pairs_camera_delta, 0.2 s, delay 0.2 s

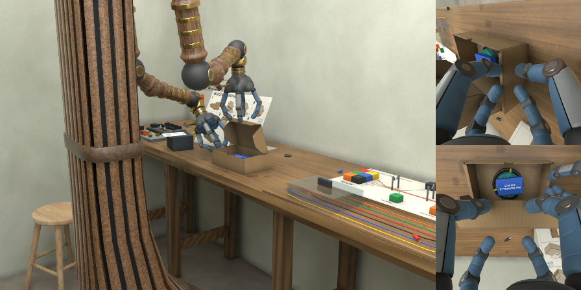R 103 -127 2100, 8 96 28, 15 -29 95, 80, tips 0 -51 179, 50 0 179, 0 49 179, -50 0 179. L 5 6 2223, 44 79 -42, -85 52 10, 36, tips 0 28 179, 28 0 179, 0 -27 178, -28 0 179. Base. Camera 594, -1 -97 -23

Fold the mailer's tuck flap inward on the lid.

R: position x=+0 y=+23 z=+7 rotation rx=-3.0 ry=-0.7 rz=+3.7 grip=+2 thumb thumb_x=+0 thumb_y=-1 thumb_z=+0 index index_x=-1 index_y=+0 index_z=+0 middle middle_x=+0 middle_y=+0 middle_z=+0 ring ring_x=+0 ring_y=+0 ring_z=+0 | L: position x=-1 y=+11 z=+3 rotation rx=+1.3 ry=-0.6 rz=+1.2 grip=-1 thumb thumb_x=+0 thumb_y=+0 thumb_z=+0 index index_x=-14 index_y=+11 index_z=-7 middle middle_x=-16 middle_y=+0 middle_z=+0 ring ring_x=+0 ring_y=+0 ring_z=+0 | base forward=+0 left=+0 turn_left=+0.0
